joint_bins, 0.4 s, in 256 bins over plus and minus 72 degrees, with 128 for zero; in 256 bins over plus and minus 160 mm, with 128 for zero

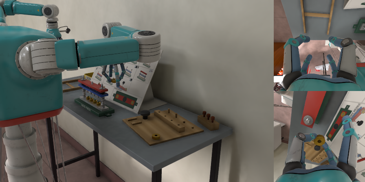R joints 86 44 -66 111 -86 95 -73, 397 -108 156, 0 0 -100, 93 -37 0, 23, tips 0 -18 122, 76 0 122, 0 18 122, -75 0 122. L joints 112 100 -98 129 -69 85 2, 334 367 219, 0 0 -100, 70 -71 0, 67, tips 0 40 123, 40 0 123, 0 -40 123, -41 0 123. Torso joints 396. Base. Camera -266 -1102 506, 59 74 -32, 78 -62 -1

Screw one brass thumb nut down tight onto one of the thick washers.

138 102 129 113 129 131 76 17 128 128 128 128 128 128 128 128 128 128 128 128 128 128 128 128 128 128 128 135 128 128 128 128 128 128 128 128 128 128 128 128 128 128 128 128
